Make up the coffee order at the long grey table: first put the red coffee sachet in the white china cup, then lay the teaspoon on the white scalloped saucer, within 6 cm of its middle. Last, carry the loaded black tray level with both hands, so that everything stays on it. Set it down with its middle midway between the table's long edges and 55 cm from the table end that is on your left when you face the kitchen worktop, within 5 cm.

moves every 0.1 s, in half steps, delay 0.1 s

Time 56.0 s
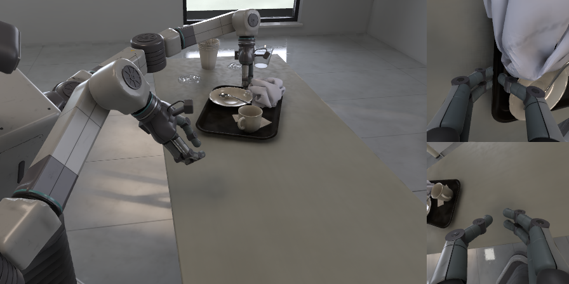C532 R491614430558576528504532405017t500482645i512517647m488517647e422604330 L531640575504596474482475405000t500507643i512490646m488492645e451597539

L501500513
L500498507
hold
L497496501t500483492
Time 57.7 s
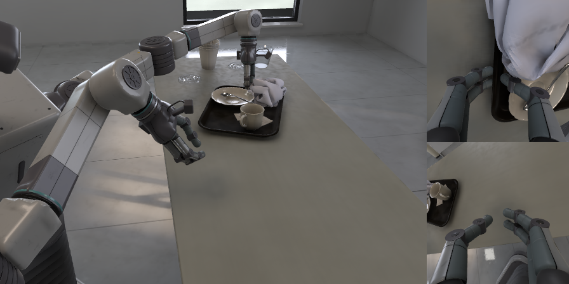C532 R491614430558576528504532405017t500482645i512517647m488517647e422604330 L533641578503596474482475405011t500513643i512484646m488485646e456597536

L494496498
L496496500
L496496500i500501500m500501500
L496496500
L494496501
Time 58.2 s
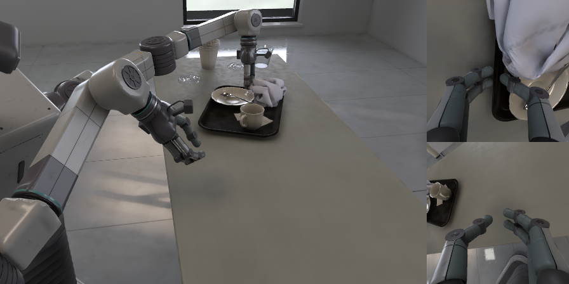C532 R491614430558576528504532405017t500482645i512517647m488517647e422604330 L533641578503596474482475405010t500512643i512484646m488485646e456597536

L496496502t500501501m500499500
Lt500503502i500499501
L496496500
L494488498501500498500t500503501
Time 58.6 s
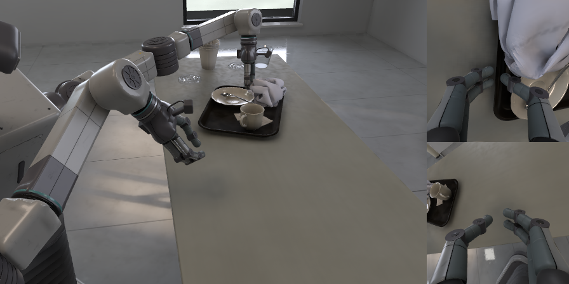C532 R491614430558576528503532405017t500482645i512517647m488517647e422604330 L533641579503596474482475405012t500514644i512484646m488485646e459597534

L494474498505500496500t500501500
L494454498507500493500t500501500
R496496500 L491438499509500489500t500501501m500499501
L488430492516500486500t500502501
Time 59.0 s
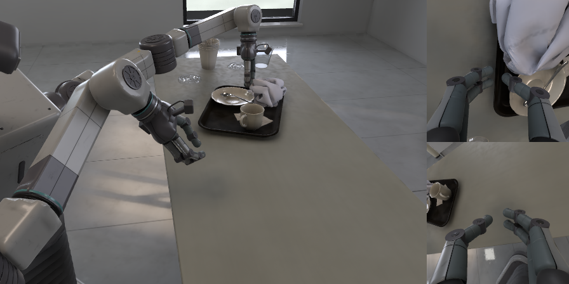C532 R491614430558576528504532405017t500482645i512517647m488517647e422604330 L533637579506597477481478404014t500515645i512484647m488485646e456595536

L479434484523498486500e418482535
L471440474528498487500e407484533
L467444469530496486500t500501500e410482525
L467446467533496486500e415478517
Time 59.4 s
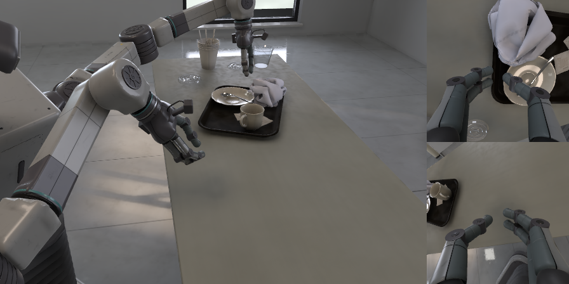C532 R491614430558576528504532405017t500482645i512517647m488517647e422604330 L529622577516599494481497402016t500517645i512484647m488484647e434589544

L466446464533496486500e422478509
L468450465532498487500i500499500
L472456473526498489500
L476462478523498491500
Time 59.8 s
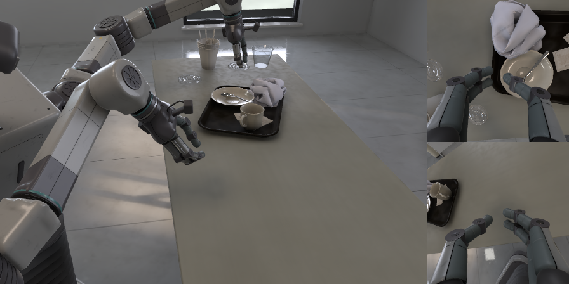C532 R491614430558576528503532405017t500482645i512517647m488517647e422604331 L523612570525595518485522404017t500518645i512483647m488484647e418585545

L482470484516498494500
L487480487510498495500
L492488495507500497500
L494492498
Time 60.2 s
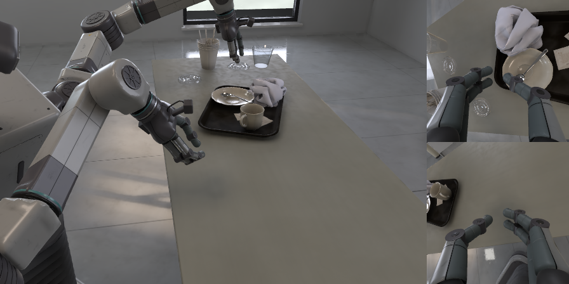C532 R491614430558576528504532405017t500482645i512517647m488517647e422604331 L520608568529591529488533407017t500518645i512483647m488484647e413582545

hold
hold
hold
hold
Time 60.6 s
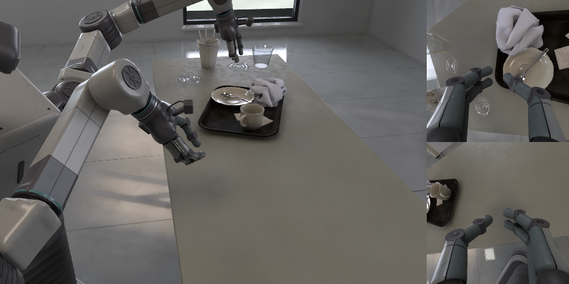C532 R491614430558576528504532405017t500482645i512517647m488517647e422604331 L520607568529591529487534407017t500518645i512483647m488484647e413582545

hold
hold
hold
hold
